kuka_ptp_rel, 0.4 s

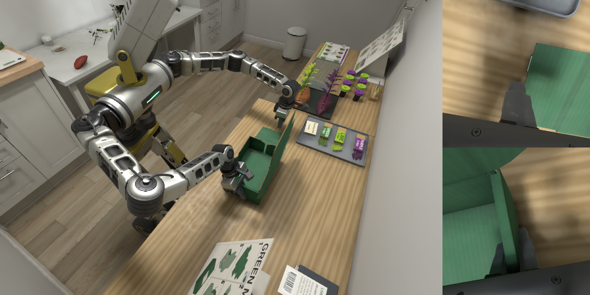R joints 90 26 -107 100 -121 71 -92, 512 -82 797, 46 -4 -89, -8 -100 0, 9. L joints 82 46 -87 66 86 -85 15, 544 342 804, 0 0 -100, -9 -100 0, 0. Torso joints 314. Base. Camera 600 -515 1552, -26 61 -75, 92 40 1

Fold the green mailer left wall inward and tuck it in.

R: PTP_REL {A1 -0.01, A2 -0.06, A3 0.00, A4 -0.10, A5 0.04, A6 -0.01, A7 -0.05}
R: GRIP(0.0)
L: PTP_REL {A1 -2.26, A2 -0.85, A3 -0.12, A4 -1.61, A5 -0.56, A6 2.09, A7 -0.64}
